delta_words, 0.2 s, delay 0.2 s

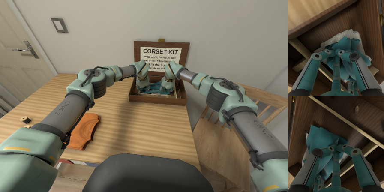R 160 506 615, 4 91 40, -8 41 -91, 2, tips 0 -6 147, 8 7 147, -8 6 147. L -4 507 631, 4 91 41, 8 -41 91, 2, tips 0 7 147, 4 -7 145, -12 -5 146. Base. Camera 551, 0 68 73, 100 0 0

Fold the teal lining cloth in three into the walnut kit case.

R open 30t500479500i516507500m485507500 L right 0 open 49t500528499i528488502m479486501 B500500500
